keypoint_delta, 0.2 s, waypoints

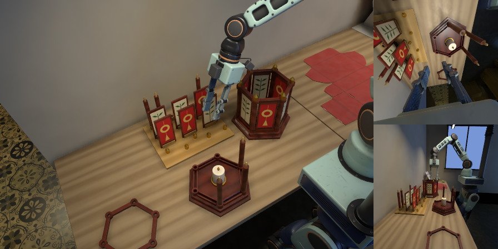R 18 688 667, -31 92 -22, 57 -1 -82, 41. Base. Camera 984, -7 75 66, 100 10 0

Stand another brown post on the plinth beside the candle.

R466508533493497508486499504 B500500500
